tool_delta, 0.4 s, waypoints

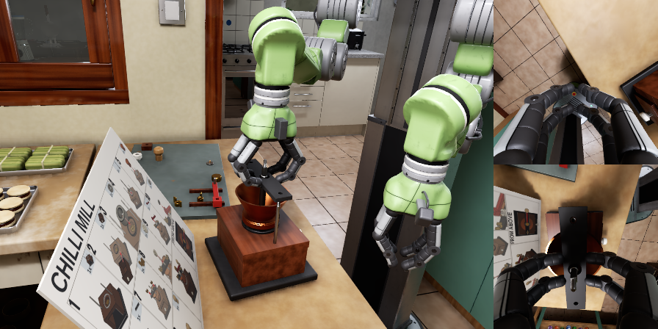R 48 303 590, -1 100 0, 93 0 37, 27, tips 18 -22 130, 18 20 129, -18 20 130, -18 -22 130. L 275 374 481, 0 100 0, -94 0 33, 4, tips 18 10 147, 18 -10 147, -18 -10 147, -18 10 147. Base. Camera 490, 2 42 91, 100 -5 0

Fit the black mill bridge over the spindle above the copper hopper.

R500499504500500500485t500507497i500488494m500487494r500514494 L500500500500500500499t500501500i500499500m500499500r500500500 B500500500
